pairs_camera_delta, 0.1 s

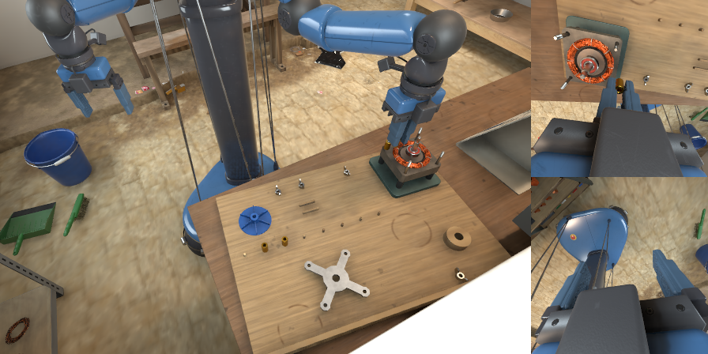R -386 -167 738, 6 62 79, -100 6 3, 94. L 290 -87 657, 6 62 78, -96 26 -14, 13. Base. Camera 635, -6 -61 -79

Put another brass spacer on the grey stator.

R: position x=+0 y=+0 z=+0 | L: position x=+41 y=-32 z=+11 rotation rx=+0.4 ry=+0.2 rz=-0.2 grip=-4 | base forward=+0 left=+0 turn_left=+0.0
